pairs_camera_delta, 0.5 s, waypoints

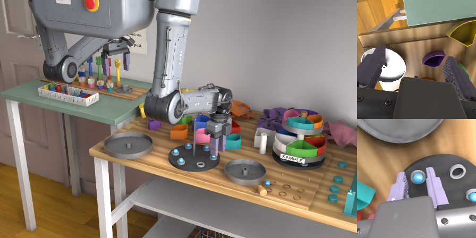R 143 114 1621, -1 91 41, -67 30 -68, 31. L -261 -206 1856, -1 91 40, 73 -27 63, 94. Base. Camera 830, 1 -91 -41

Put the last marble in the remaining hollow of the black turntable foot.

R: position x=+85 y=+32 z=-77 rotation rx=-0.2 ry=-6.9 rz=-3.4 | L: position x=+0 y=+0 z=+0 | base forward=+0 left=+0 turn_left=+0.0
